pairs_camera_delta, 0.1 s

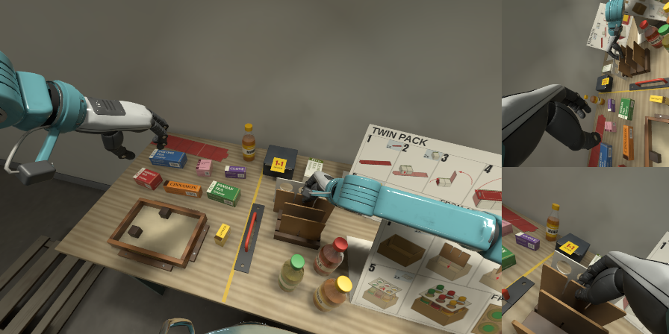R 165 90 618, -30 59 75, 25 -71 65, 0, tips 15 39 125, 24 54 126, 7 54 126. L -211 -38 407, -16 41 90, -79 49 -36, 40, tips 15 -19 124, 24 -75 125, 6 -74 125. Base. Head 0 48. Camera 647, 0 -67 -74

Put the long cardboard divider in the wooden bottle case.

R: position x=+0 y=+0 z=+0 grip=-1 thumb thumb_x=+1 thumb_y=+12 thumb_z=-4 index index_x=-1 index_y=-3 index_z=-2 middle middle_x=-1 middle_y=-6 middle_z=-3 | L: position x=+0 y=+0 z=+0 grip=-1 thumb thumb_x=+0 thumb_y=+0 thumb_z=+0 index index_x=+0 index_y=+0 index_z=+0 | head pan=-0.1 tilt=+0.0
